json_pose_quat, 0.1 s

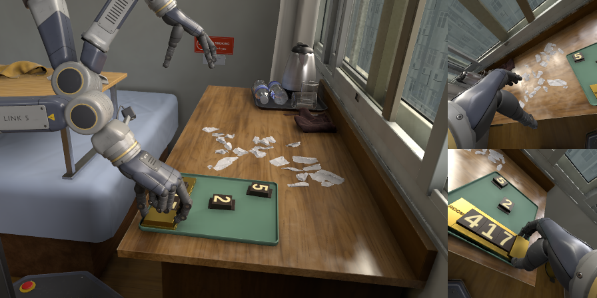R 375 -201 28, 2 2 -100, 96 -28 1, 51, tips 15 11 124, 24 77 125, 7 77 125, -10 43 57, -22 42 52. L 452 143 252, 0 0 -100, -100 0 0, 96, tips 15 12 123, 21 -106 124, 4 -106 125, -13 -107 122, -28 -104 102. Camera 378 -798 439, 17 89 -41, 99 -17 5
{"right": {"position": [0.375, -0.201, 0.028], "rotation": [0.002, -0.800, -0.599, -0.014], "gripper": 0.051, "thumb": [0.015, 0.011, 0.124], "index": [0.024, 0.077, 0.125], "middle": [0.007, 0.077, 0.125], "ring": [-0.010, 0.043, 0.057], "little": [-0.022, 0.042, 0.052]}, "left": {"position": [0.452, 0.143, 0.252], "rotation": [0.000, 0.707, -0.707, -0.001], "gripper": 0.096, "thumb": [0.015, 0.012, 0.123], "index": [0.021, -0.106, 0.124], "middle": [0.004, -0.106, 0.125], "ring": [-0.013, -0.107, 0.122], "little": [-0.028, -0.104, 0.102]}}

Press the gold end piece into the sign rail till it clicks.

{"right": {"position": [0.376, -0.202, 0.021], "rotation": [0.002, -0.800, -0.599, -0.013], "gripper": 0.036, "thumb": [0.018, 0.056, 0.111], "index": [0.022, 0.054, 0.120], "middle": [0.005, 0.055, 0.118], "ring": [-0.010, 0.044, 0.056], "little": [-0.022, 0.042, 0.051]}, "left": {"position": [0.453, 0.143, 0.252]}}
